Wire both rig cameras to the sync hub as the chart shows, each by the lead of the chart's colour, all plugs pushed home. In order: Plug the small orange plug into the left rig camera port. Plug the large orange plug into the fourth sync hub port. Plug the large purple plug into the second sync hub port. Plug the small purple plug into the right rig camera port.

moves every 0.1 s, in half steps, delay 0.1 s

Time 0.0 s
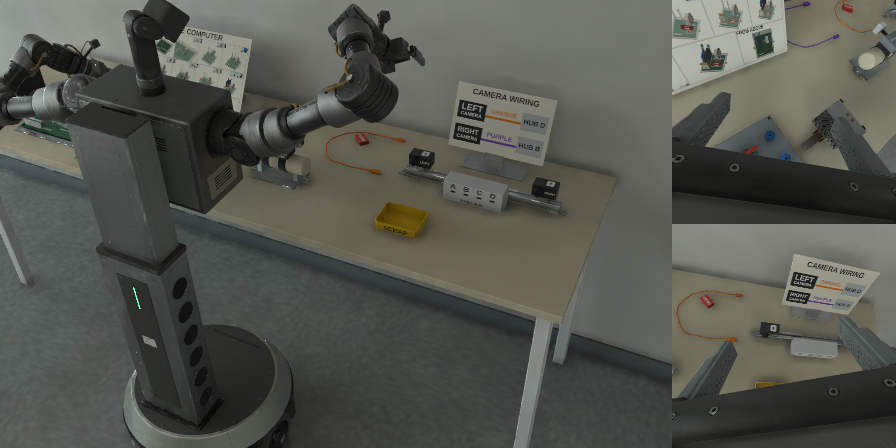C539 R536734696542569560591465477110e511694594 L323787785576560523532495405110e238768722

hold
B500500498
B500500494
B500500487
B500500480
R501500498 B500500473
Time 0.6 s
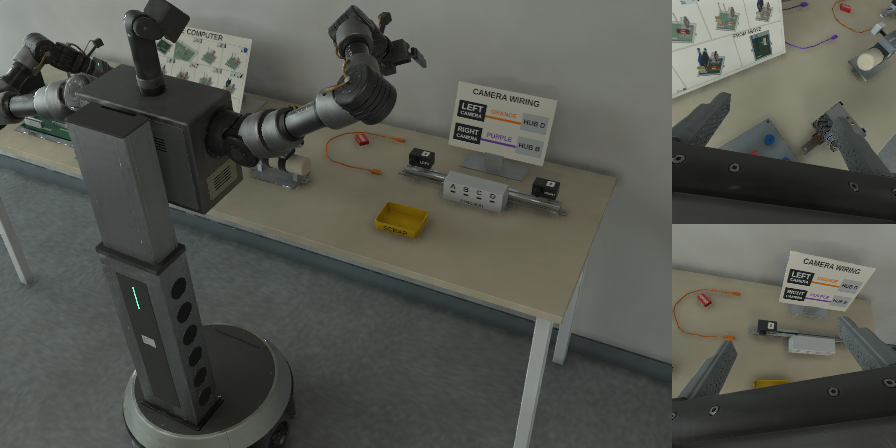C539 R537734691544569558590465474110e509694590 L328787787577560520529495404110e241768726

L503500499 B500500467
B500500462
R501500498 B500500456
B500500451
R499500497 B500500444
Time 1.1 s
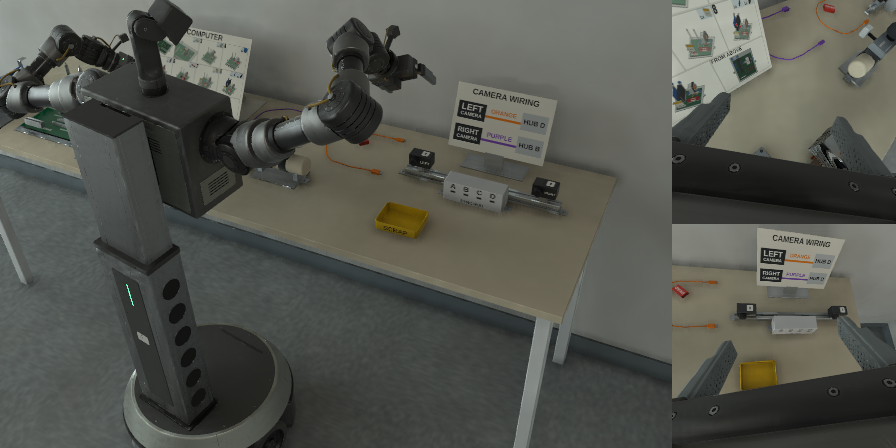C539 R542734666552569551585465461110e499694570 L349787792579560509515495401110e254768745

L502498501 B500500439
B500500435
R501500498 B500500432
B500500428
B500500424
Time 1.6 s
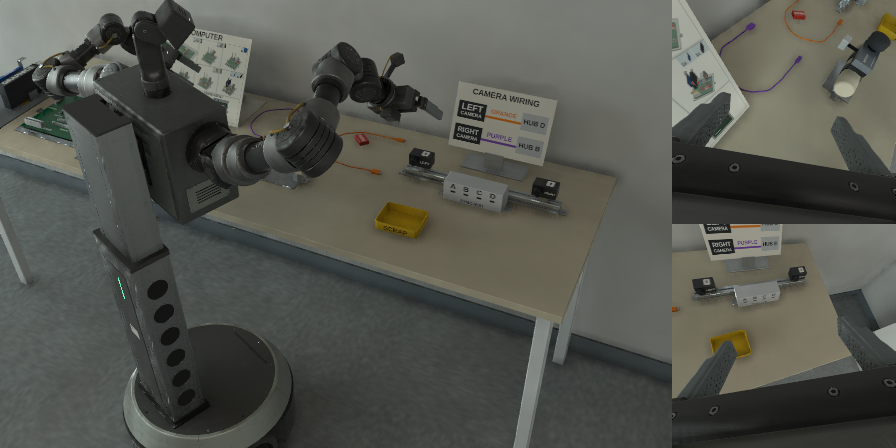C539 R541734625563569537573465442110e477694542 L385787794579560489490495401110e281768772

L501500498 B500500420
B500500417
B500500417
R498500499 B500500414
B500500413
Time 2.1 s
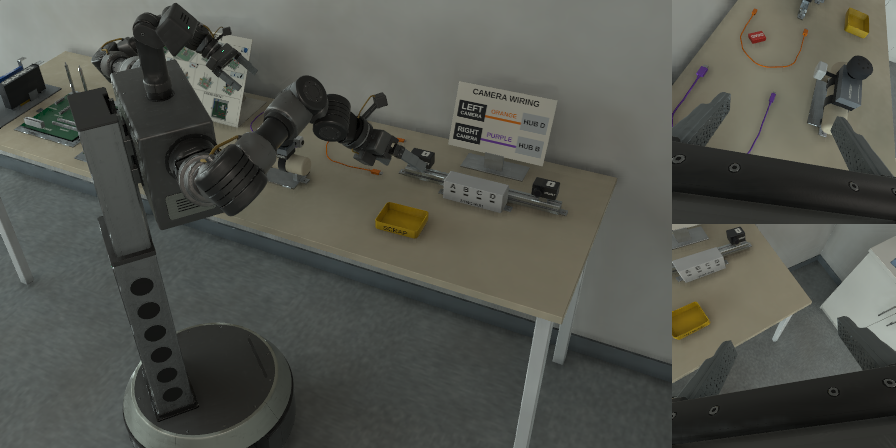C539 R526734575571569517552465422110e440694516 L429787784572561466461495408110e323768795

B500500413
B500500413
B500500414
B500500415
B500500417
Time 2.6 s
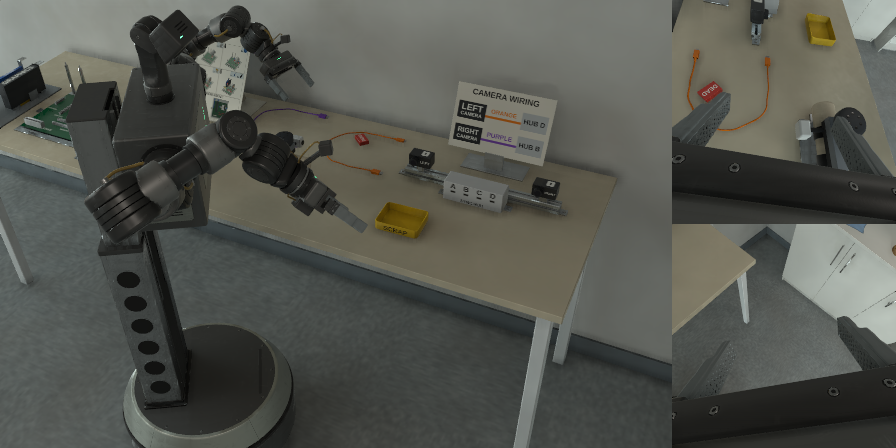C539 R496734531573569493525465410110e395694503 L469787760558561445434495425110e372768803

B500500417
B500500420
B500500424
B500500427
B500500430
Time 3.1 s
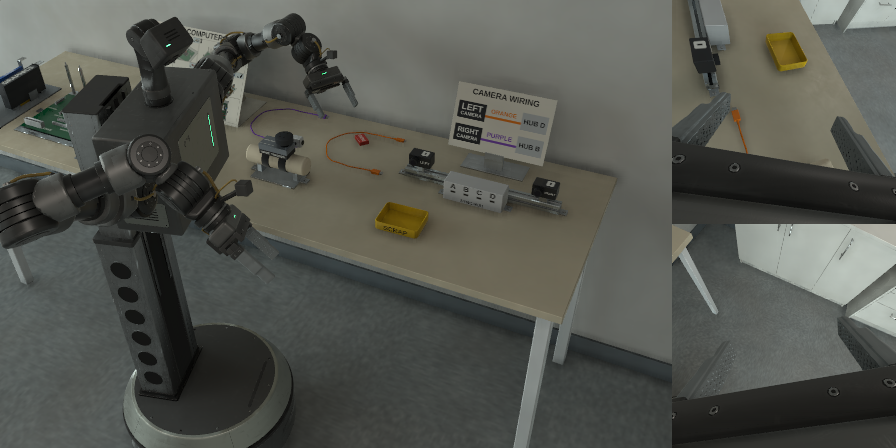C539 R456734501567569473498465406110e352694503 L498787728539561431415495448110e417768797

L499500502 B500500435
R502500501 B500500439
B500500444
B500500450
B500500456
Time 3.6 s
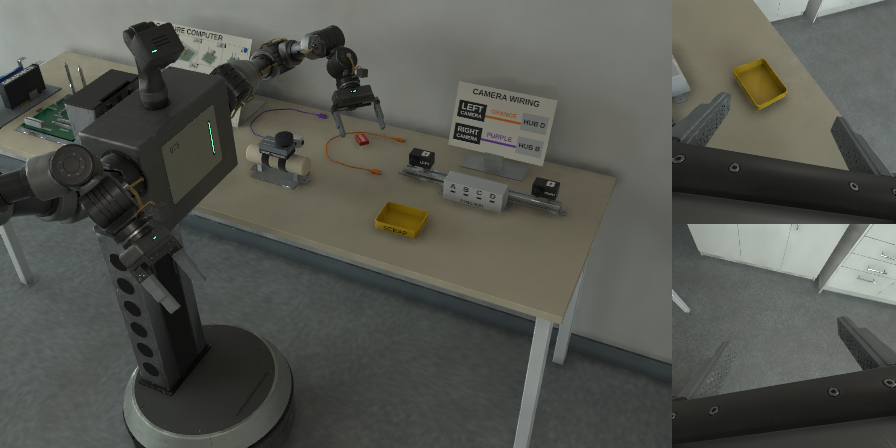C539 R423734487560569458477465409110e321694512 L512787699523561424405495468110e449768785

B500500461
L499500502 B500500467
R502500501 B500500473
B500500479
B500500486
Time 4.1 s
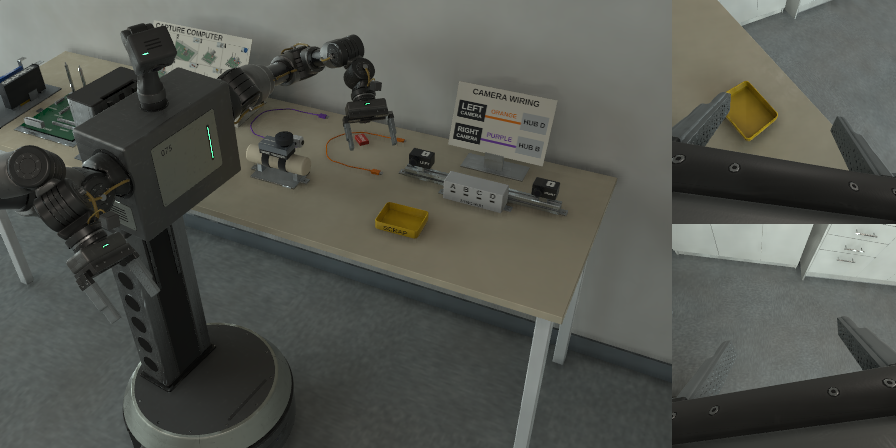C539 R404734482555569452467465412110e305694519 L517787683514561422402495479110e464768775

R503498499 L501500503 B500500493
B503500498
R502500501 B512500500
B526500501
B539500501
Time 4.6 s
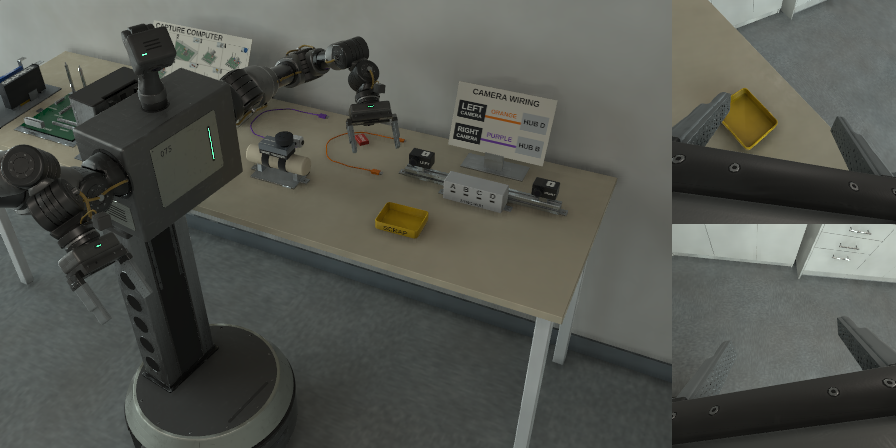C539 R405733480554568451466464413110e308694517 L521786679513560421402496480110e470768771

B550500501
B557500500
B561500500
B563500500
B560500500
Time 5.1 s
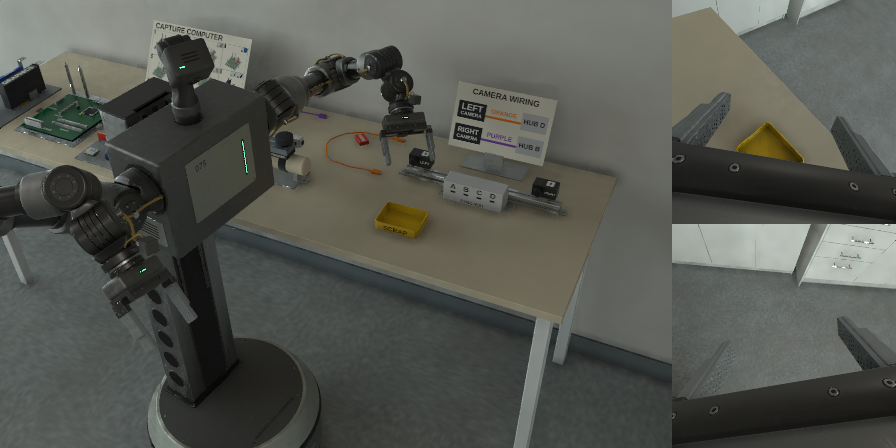C539 R431734462554569451466465413110e333694499 L546787661513560421402495480110e494768753

B555500500
B547500500
B535500501
B521500500
B509500501
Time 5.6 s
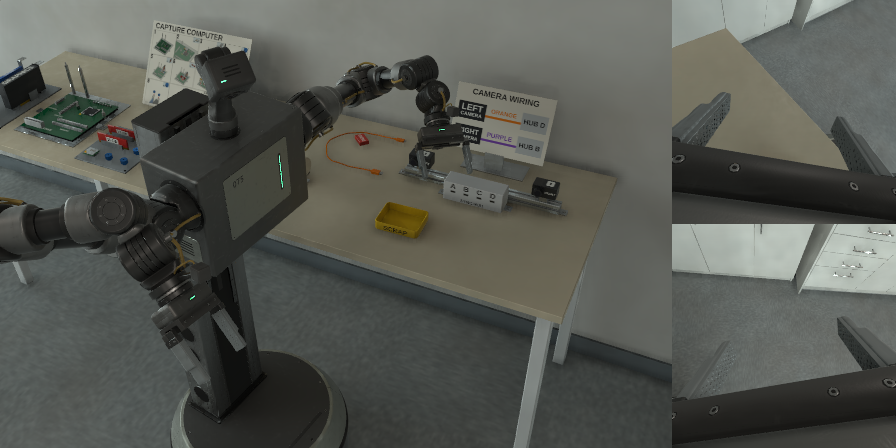C539 R450734448554569451466465413110e351694486 L565787648513561422402495480110e512768741

B503500506
B503500515
B506500525
R508502498 L504502500 B509500535
B511501545
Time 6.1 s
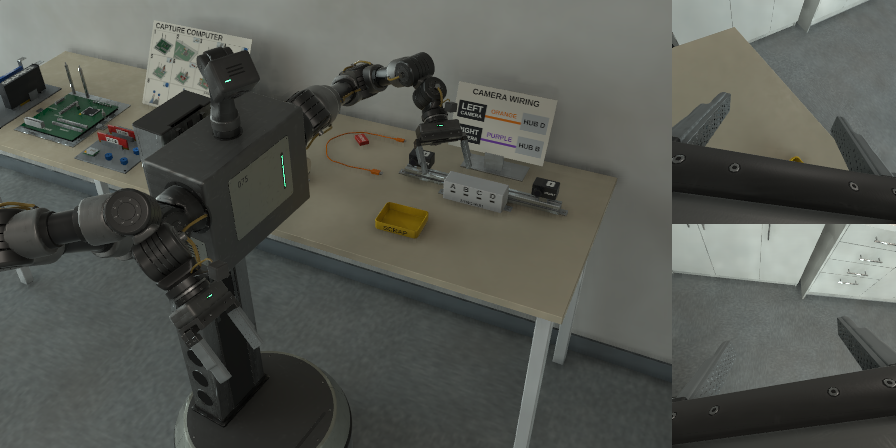C539 R462734449557568455472465411110e362694480 L564787656518561423404496474110e506768745

R504500500 B513501553
B515501559
L499500502 B517501565
R503500499 B519501573
L502502501 B520502577
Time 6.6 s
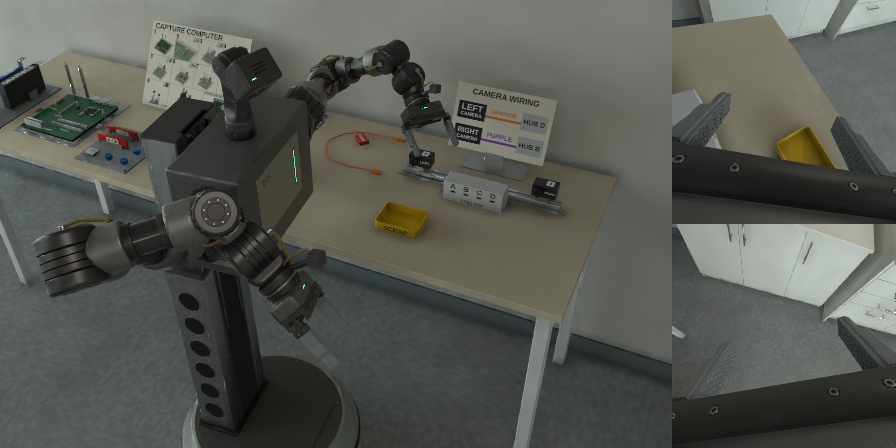C539 R506734459566569469493465407110e402693466 L558787683536560429412496452110e481769756

B521502581
B521502580
B521502580
B521502580
R500500500 B520502578
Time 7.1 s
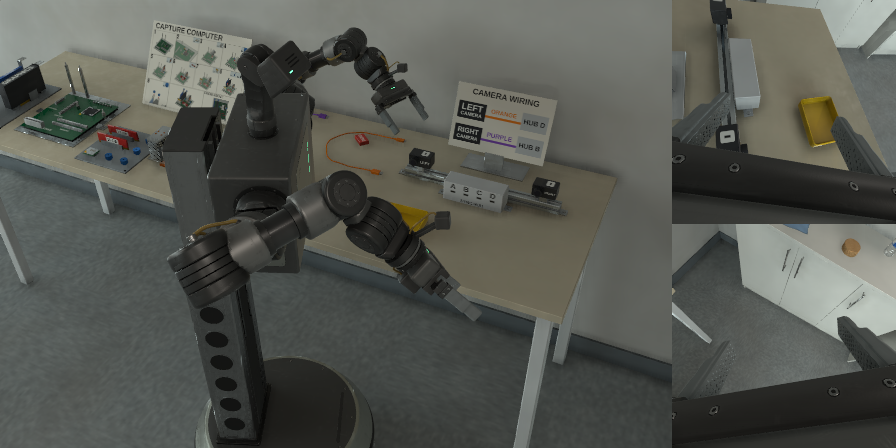C539 R560734487572569490521465409110e458693462 L541787716555560443431495428110e446769763

B519502574
B518502571
B517501564
B515501559
B513501552
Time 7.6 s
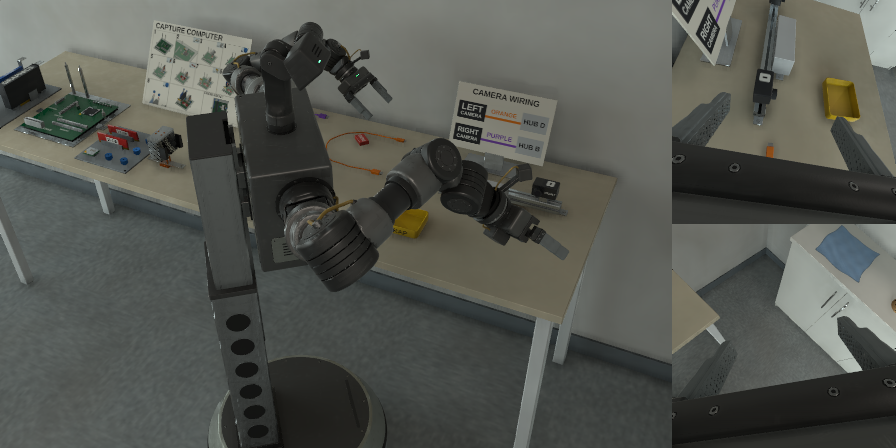C539 R596734521572569509544465417110e503693472 L520787739568560458451495413110e416769759

B511501543
R497498498 L501498498 B509501533
B506501524
R498500496 B503501514
R496500495 L499500497
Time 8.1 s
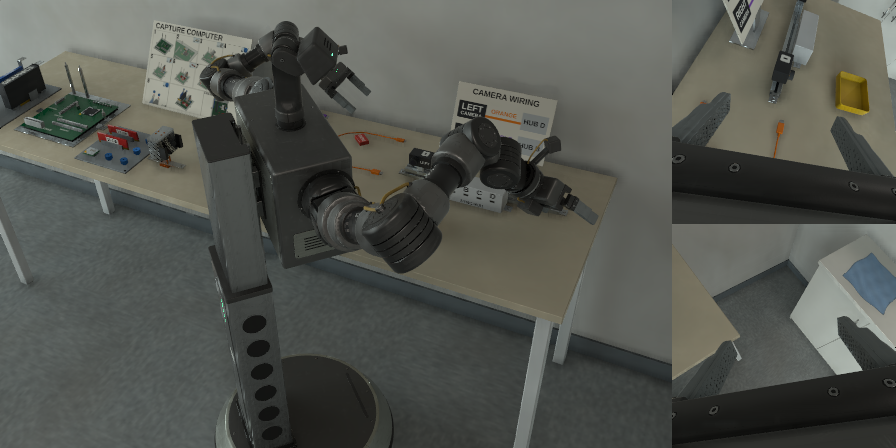C539 R609734539571569517553465423110e522693479 L509787747572560466461495408110e403769756

hold
L501500498
hold
hold
hold
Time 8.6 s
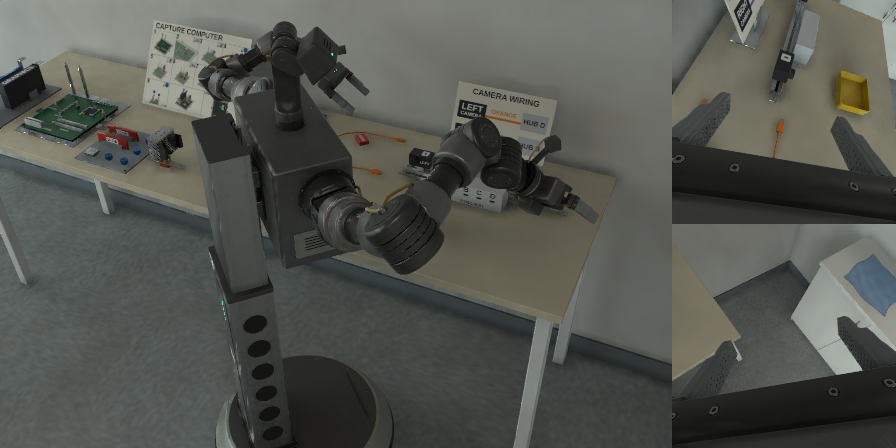C539 R608734539571569517553465423110e522694479 L509787746572561466461495408110e403768756

hold
L504506505502500501460
L511514512501500503460
L521528523502502504460
L530542534505502508460
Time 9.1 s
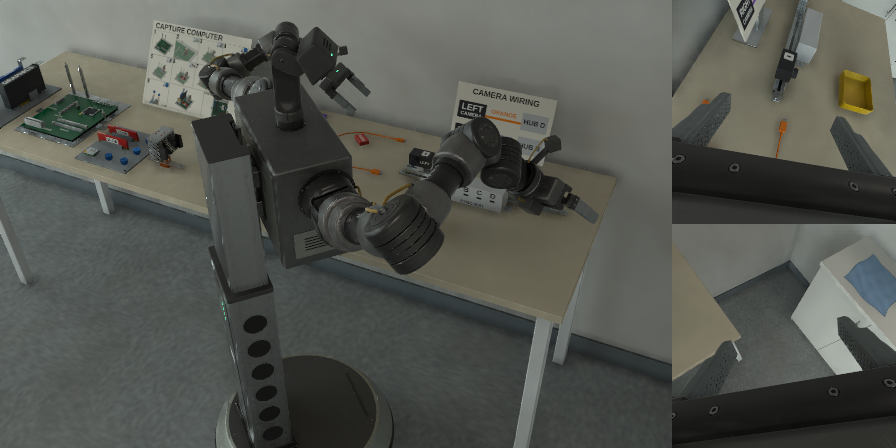C539 R608734539571569517553465423110e522694479 L511790749571562467461496408094e405767757

L542556546508502510460
L548564555507502512460
L551570557509504513468
L552570560509504513500
L552570560509502513500
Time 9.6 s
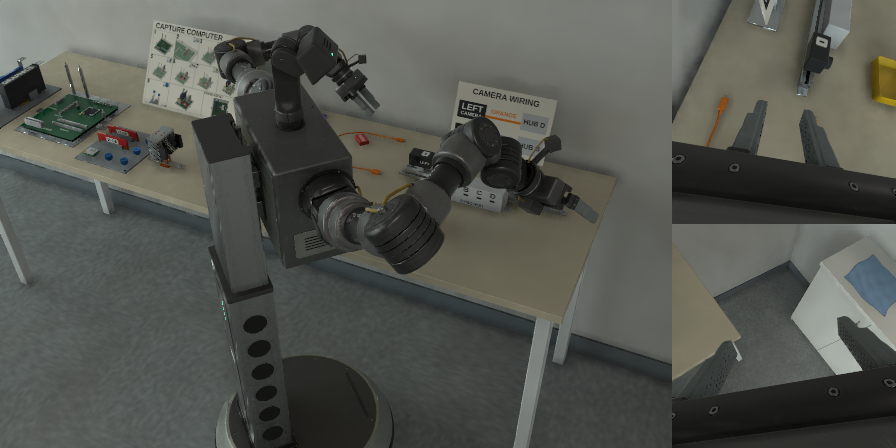C539 R608733539571569517553465423110e522694479 L523805761564570468458497409033e418752766

L552570560510502511500
L552570560510502511500
L552568560510502511500e625430516
L546560554508502510500e623448508
L538550544506502509500e609468501
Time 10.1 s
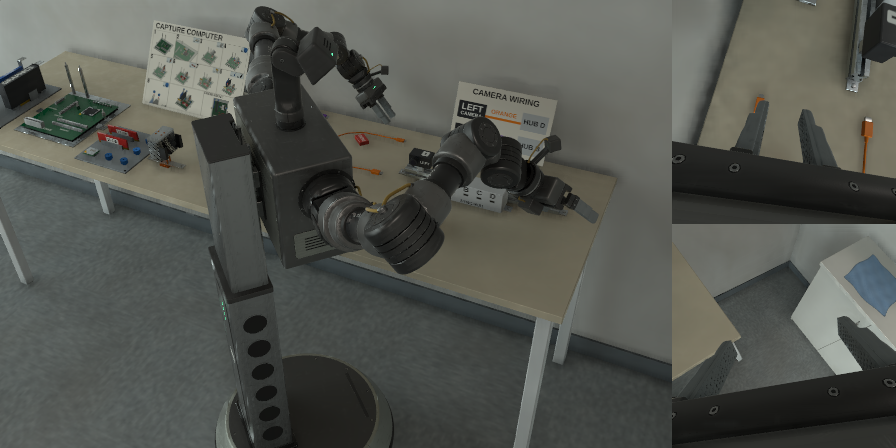C539 R608734539571569517553465423110e522694479 L535822776555578472456499410033e446733771

L527536529506500506500e575486498
L517522518e549496498
L508510510502500501500e520500499
Le507502500
hold
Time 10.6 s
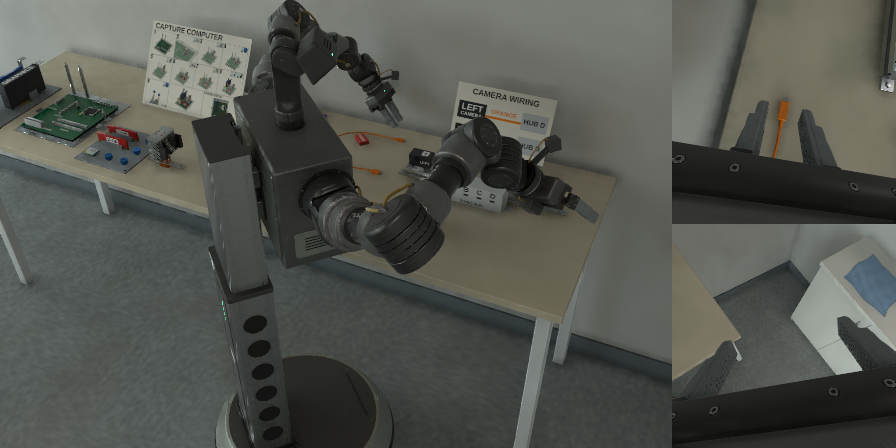C539 R608734539571569517553465423110e522694479 L539828780552581473455500411033e458732771

hold
hold
R500504500e500506500 L501504498e498504499
R500518500e500518500 L501518498e500516500
R500534500e500534500 L500534500e500532500
R500542500e500542500 L500542500e498542499
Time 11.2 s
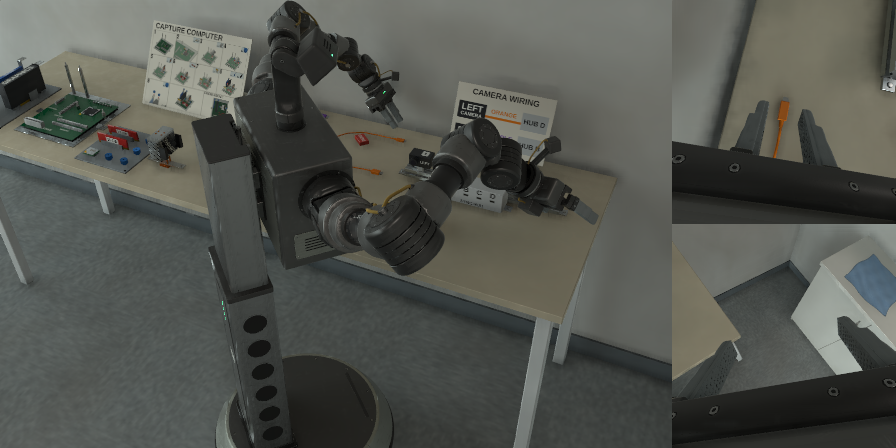C539 R608736539571569517553465423110e522697479 L539830780553581474455500411033e458735771

R500538500e499540502 L500538500e497538501
R500524500e499526502 L500522500e497524501
hold
hold
hold
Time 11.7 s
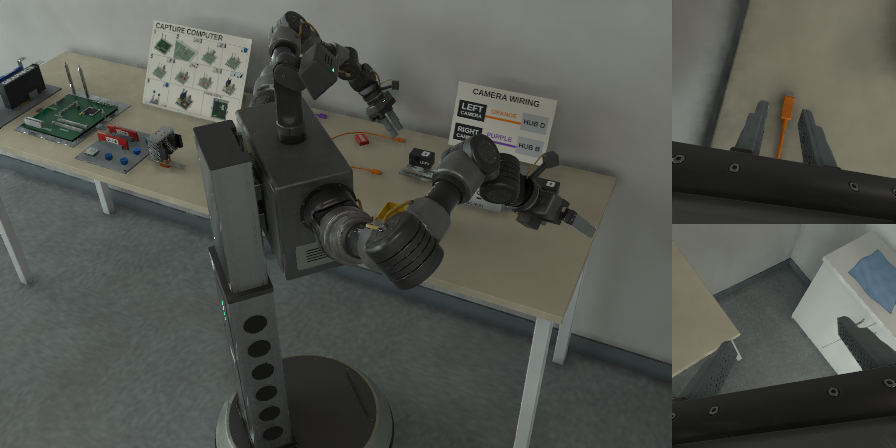C539 R608742539571569517553465423110e522702479 L539836780553581474455500411033e458740771

L500502500
R500500500
L500502500500500500494
L502504497
L503508495
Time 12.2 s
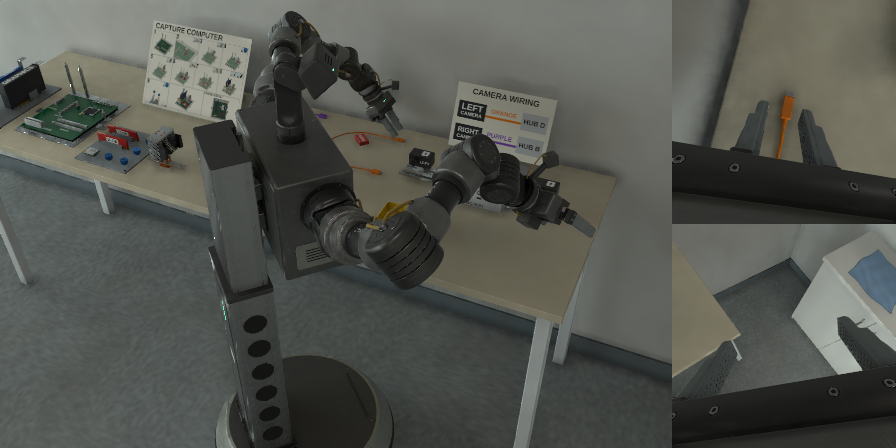C539 R608742539571569517553465423110e522702479 L540836780553581474455500411027e458740771

L508516491
L512522489e523502498
L511518490e525500497
L506512494e518498497
Le510500499
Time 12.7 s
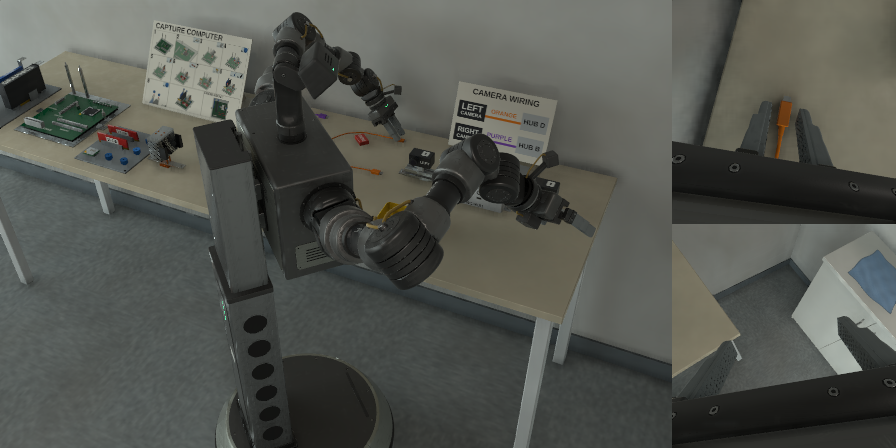C539 R609742539571569517553465423110e522702479 L542840778552581473455500411027e463741770

hold
hold
L498500499502502501472
hold
L501500498500500500500
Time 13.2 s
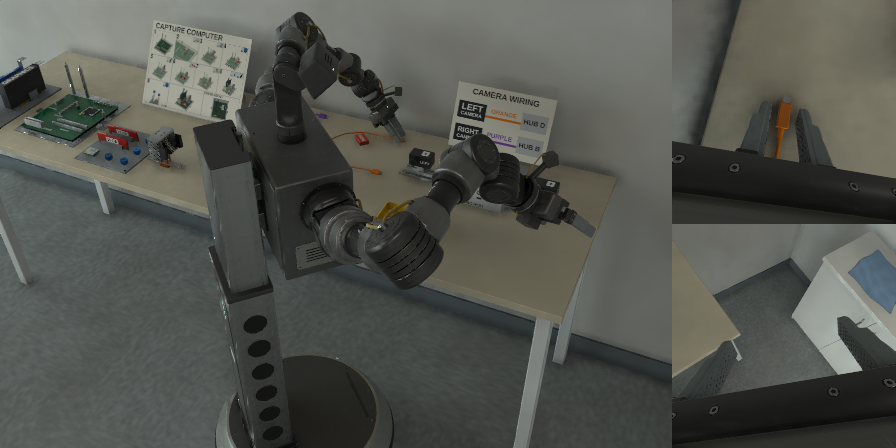C539 R608742539571569517553465423110e522702479 L542841778552581474455500411027e463740770

hold
hold
hold
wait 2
L499494502
L499486502
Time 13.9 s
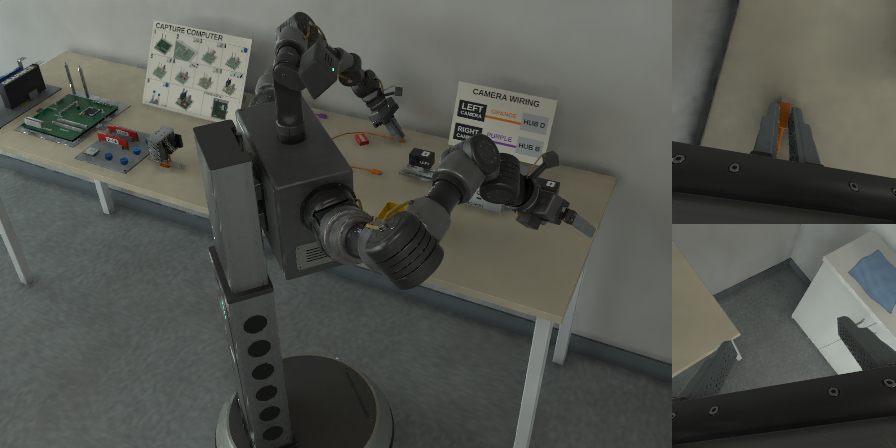C539 R608742539571569517553465423110e522702479 L542841777552581474455500411011e463740770

L500470500502494504500
L500458500505484508500
L499444502506466516500
L496438502506452523500
L496432500506436532500
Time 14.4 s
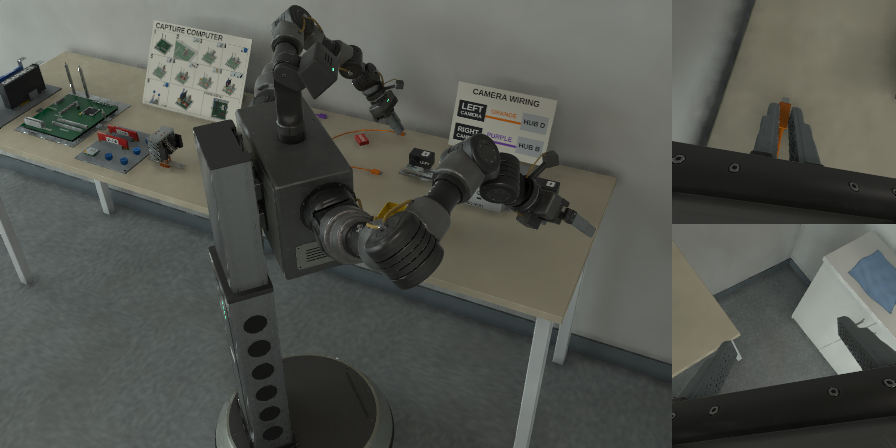C539 R608742539571569517553465423110e522702479 L542831778550585484469500405011e460730769

L492432495503424540500e541418469
L490432489498416544500e565420461
L490436479493416543500e581428455
L492442464487416542500e585440453
L492450450481416540500
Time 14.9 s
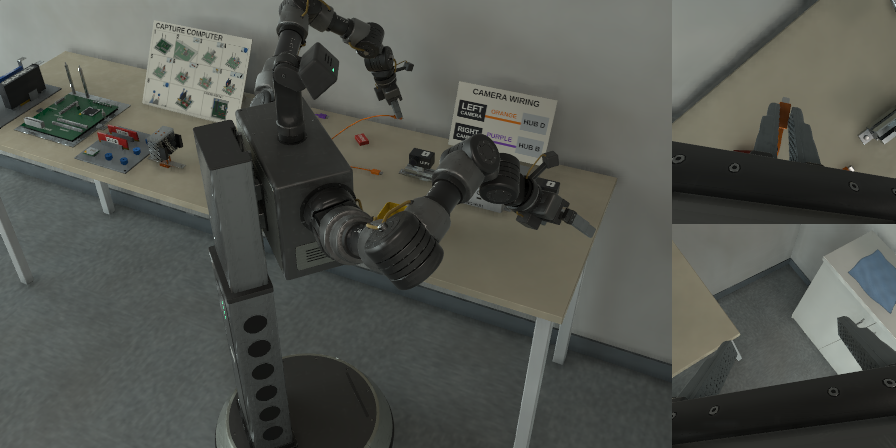C539 R608742539571569517553465423110e522702479 L539815775521597507534499406011e473713760

L498464437474414536500
L504474427469414533500
L509484420464414529500
L514488419462416523500
L518494416459416516500
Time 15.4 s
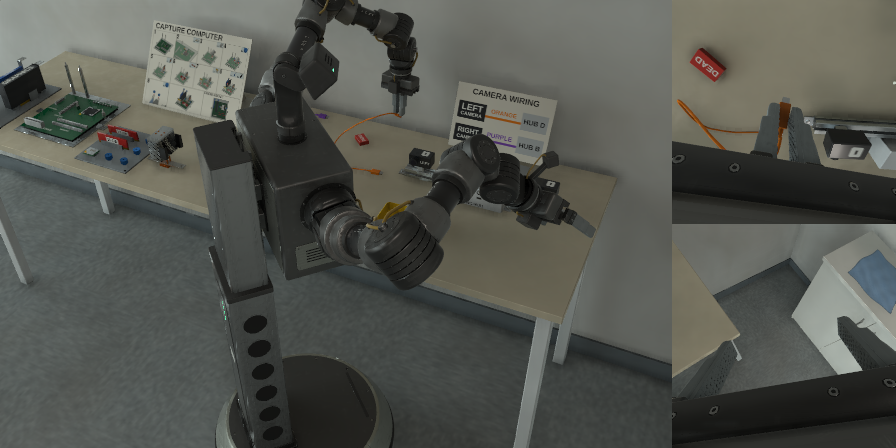C539 R609742539571569517553465423110e522702479 L539807759494599488588500453011e487712754

L521498416456418510500
L525498416456416502500
L527496422457416496500e419562552
L530496424457416489500e402554549
L533498423459416483500e399546539
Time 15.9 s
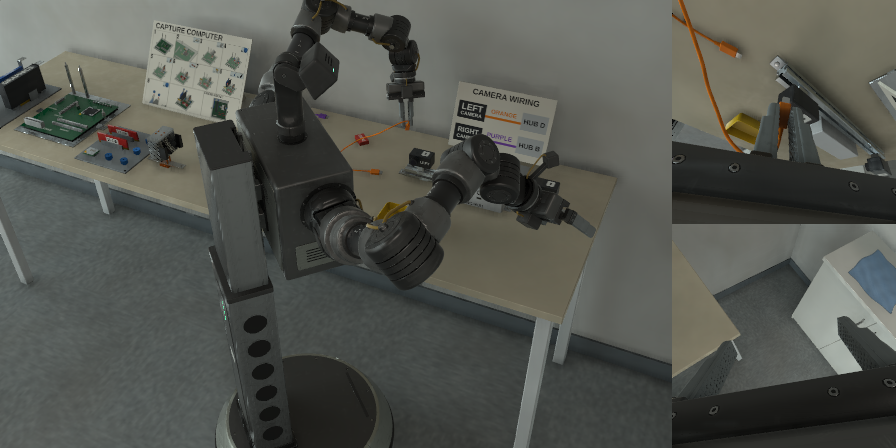C539 R609742539571569517553465423110e522702479 L545807739511588455597500522011e473724764

L538502427460416477500e404544531
L538506434462416473500e422542521
L536514454469424471500e445540515
L530522476477436473500e473532509
L520524494484454480500e488522507
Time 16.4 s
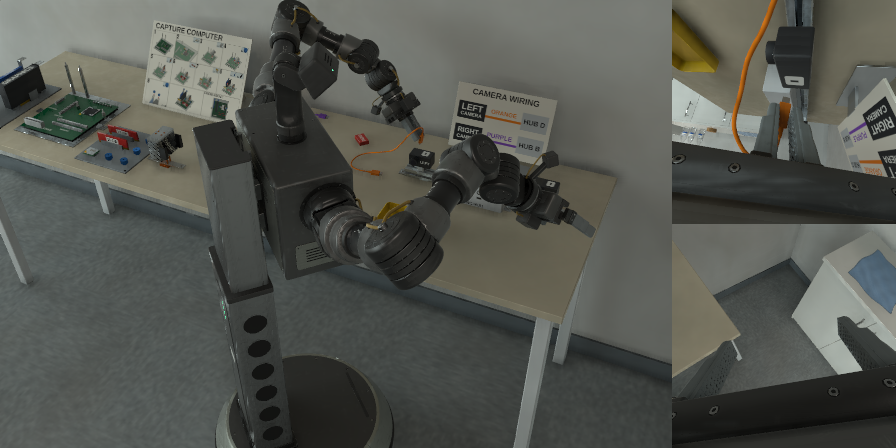C539 R608742539571569517553465423110e522702479 L554809724558567455562499579011e458733769

L512516503490470486500e495518504
L506508506495486492500e499512502
hold
hold
hold
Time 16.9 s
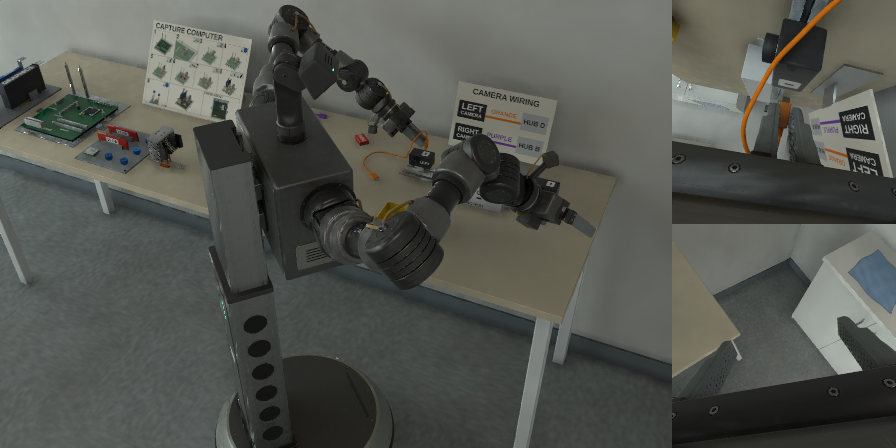C539 R608742539571569517553465423110e522702479 L556812725571559463546500589011e457735770

hold
hold
hold
hold
hold
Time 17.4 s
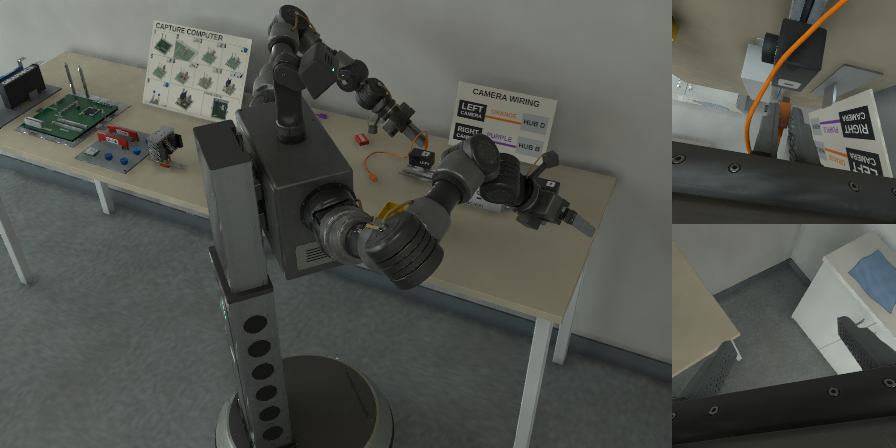C539 R608742539571569517553465423110e522702479 L556812725571560463547500589011e457735770

hold
L500504500
L500512500
L500516500
L500520500
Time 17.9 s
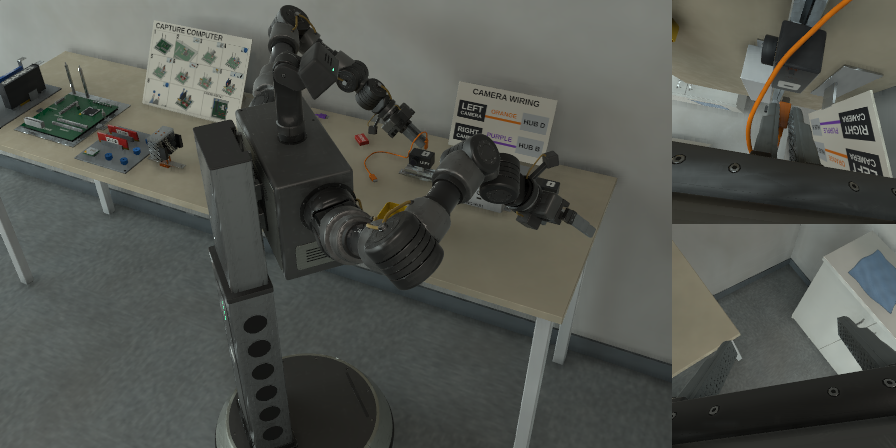C539 R608742539571569517553465423110e522702479 L556813725571559463547500588011e458736770

L500520500
L500518500
L500518500
L500520500
hold
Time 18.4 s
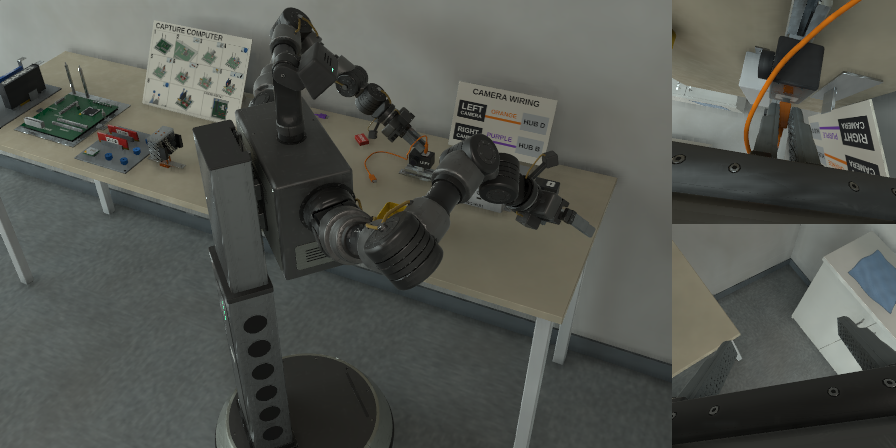C539 R608742539571568517553465423110e522702479 L556816724572558463547499589011e459738770

L500516500501500503500
L499518502
hold
hold
L500514500
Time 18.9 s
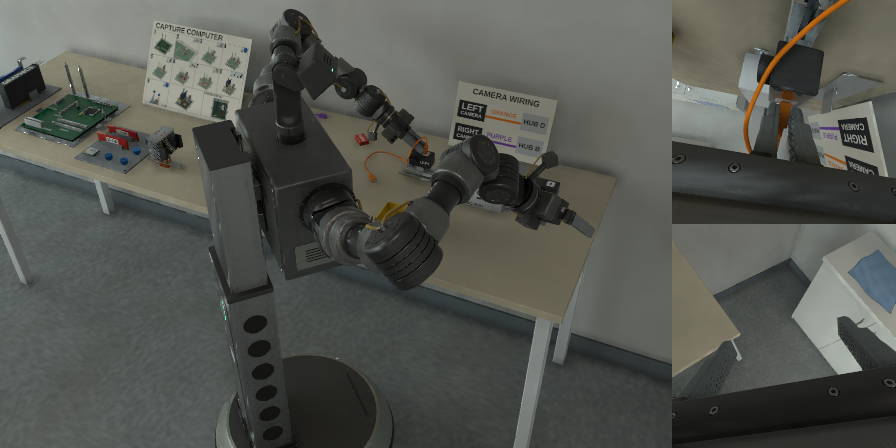C539 R608742539571568517553465423110e522702479 L556817724573558462547499589011e459739770

L500516500
L500518500
hold
hold
L500520500
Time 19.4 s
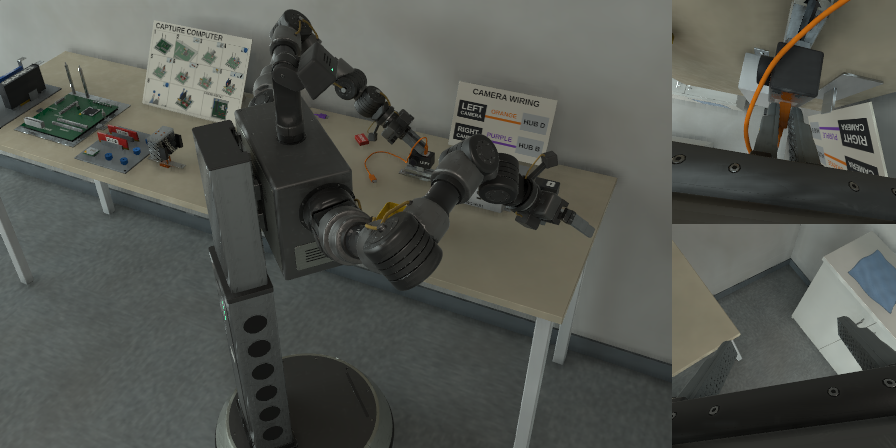C539 R608742539571568517553465423110e522702479 L556817724573557462546499589011e459739770

hold
hold
L502500501501500503500 B500500500
L500500500501500506500e507482497
Le512480496
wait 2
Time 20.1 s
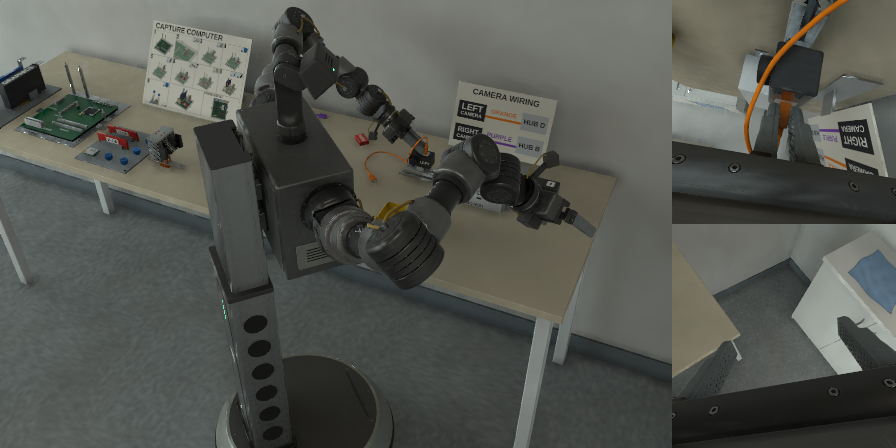C539 R608742539571569517553465423110e522702479 L556817724572559463546500589011e461737770

hold
hold
L500498500
L500496500e507490497
hold
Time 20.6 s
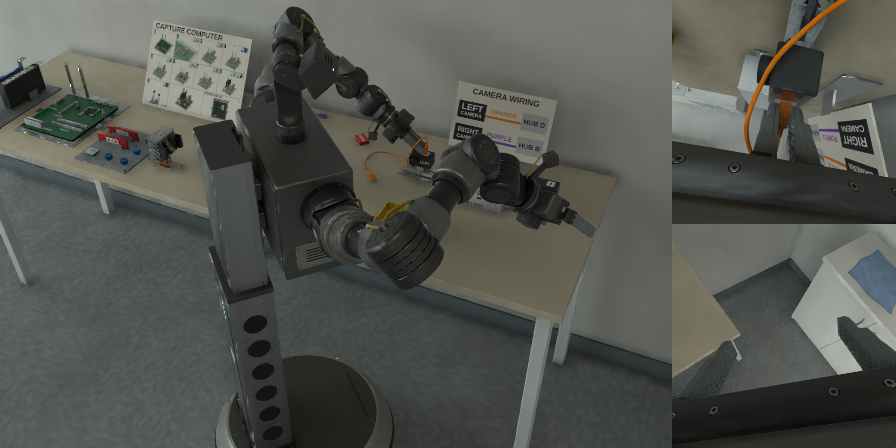C539 R609742539571569517553465423110e522702479 L556817724572559463546500589011e461736770

hold
L500496500500500500500
hold
hold
L500500500
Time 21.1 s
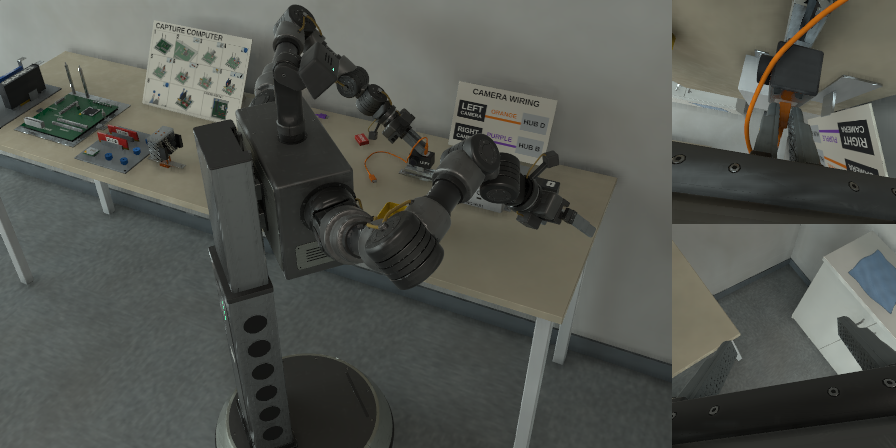C539 R609742539571569517553465423110e522702479 L556817724571560463547500588011e462735769

hold
hold
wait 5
L500500500500500500514
hold
hold
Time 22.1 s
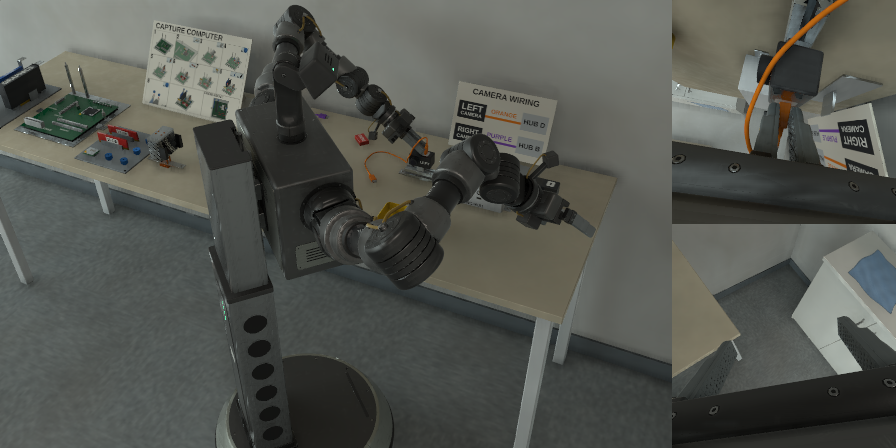C539 R608742539571569517553465423110e522702479 L556817724571559463547500588023e462735769

hold
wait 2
L490490505
L475478513
L452456524
L433438533500500500512
